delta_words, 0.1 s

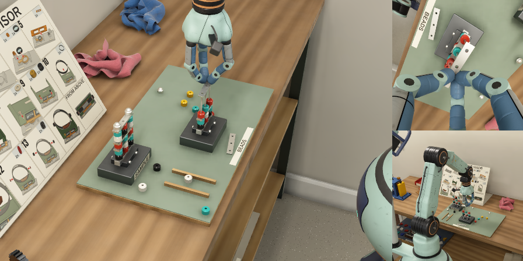R 43 662 1010, 1 100 0, -94 1 35, 0, tips 0 -13 146, 5 3 145, -5 3 145. Base. Camera 815, 2 62 78, 100 -4 0

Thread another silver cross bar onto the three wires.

R down 3 away 1 tipaway 0 open 27t500524485i472484475m529484474 B500500500
